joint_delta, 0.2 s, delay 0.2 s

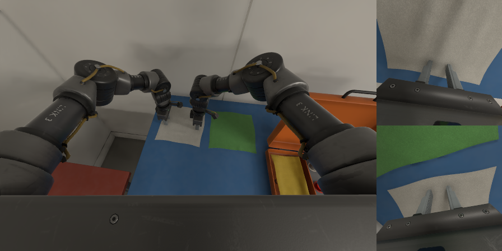R joints 84 -3 -128 65 -53 9 84, 557 -56 16, 0 0 -100, -98 19 0, 34. L joints 80 5 -119 59 -59 7 -133, 591 124 15, 0 -1 -100, -98 19 0, 34. Torso joints 811. Base. Head 0 57. Camera 120 0 693, 54 0 -84, 0 -100 0

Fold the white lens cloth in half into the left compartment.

R494498498493502499497500 L495497497490504502496500 B500500500
